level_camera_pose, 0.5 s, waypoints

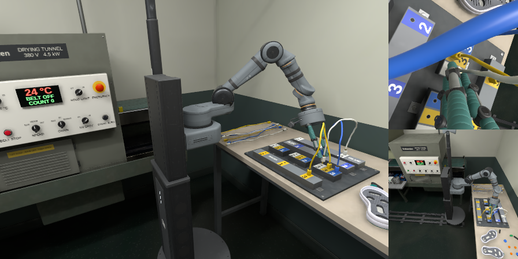R 536 447 844, 13 86 -49, 14 -51 -85, 17. Base. Camera 1385, -2 34 94, 100 5 0
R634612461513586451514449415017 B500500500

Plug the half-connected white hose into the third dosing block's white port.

R634616461514586451514449415000
